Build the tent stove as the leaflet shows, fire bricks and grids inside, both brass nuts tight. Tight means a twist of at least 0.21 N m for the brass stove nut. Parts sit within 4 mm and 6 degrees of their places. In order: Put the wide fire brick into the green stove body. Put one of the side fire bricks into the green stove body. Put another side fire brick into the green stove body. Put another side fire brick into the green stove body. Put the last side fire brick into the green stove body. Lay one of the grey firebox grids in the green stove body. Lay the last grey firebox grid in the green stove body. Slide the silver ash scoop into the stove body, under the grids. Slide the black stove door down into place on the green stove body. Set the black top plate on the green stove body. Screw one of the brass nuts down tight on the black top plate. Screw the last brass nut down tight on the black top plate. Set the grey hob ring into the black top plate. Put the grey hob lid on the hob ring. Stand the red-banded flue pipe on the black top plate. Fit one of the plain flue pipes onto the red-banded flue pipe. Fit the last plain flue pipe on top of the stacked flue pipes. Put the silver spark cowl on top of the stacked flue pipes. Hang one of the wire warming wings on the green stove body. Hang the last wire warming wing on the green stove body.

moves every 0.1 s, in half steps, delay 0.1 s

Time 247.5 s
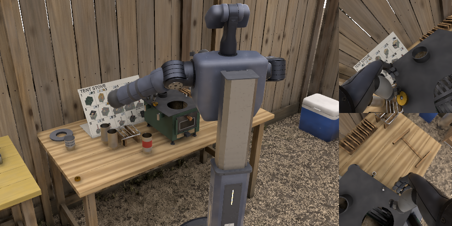C527 R533713740444579475559560554028t515525624i521568625m504569625r487569622l472571609e618661705 L472723721493599510557513419030t512472623i524427625m506427626r490460566l478461559e436680634

L503500501t504506501
L512500503t504507501
L521500503t503508501
L525502497t503509501
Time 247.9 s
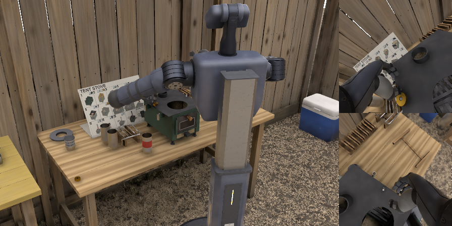C527 R532713740444579475559560554028t515525624i521568625m504569625r487569622l472571609e618661705 L473722721493599511557513419031t515473624i524427625m506427626r490460566l478461559e437680634

L523502489t502510501
L517504481t500511501
L510504473t498512501
L495504471t495511501e488490484
